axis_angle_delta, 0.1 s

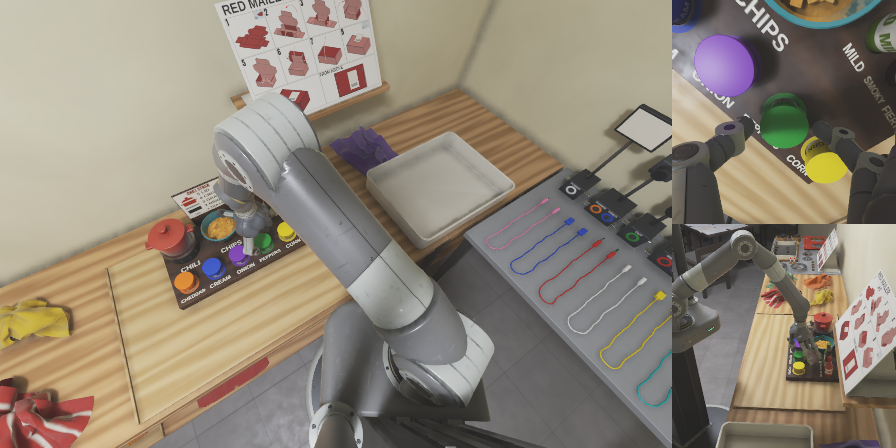R 429 430 87, 0 0 -100, 98 -19 0, 67, tips 0 -46 176, 30 121 160, 0 44 178, -30 121 160. Base. Camera 7 159 921, 51 2 -86, 4 -100 0

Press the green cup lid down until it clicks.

position: 0.0 0.0 0.7; gripper: 6.8; thumb: 0.0 -0.1 0.0; index: 0.0 0.3 -0.2; middle: 0.0 0.1 0.0; ring: 0.0 0.3 -0.2
base: 0.0 0.0 0.0
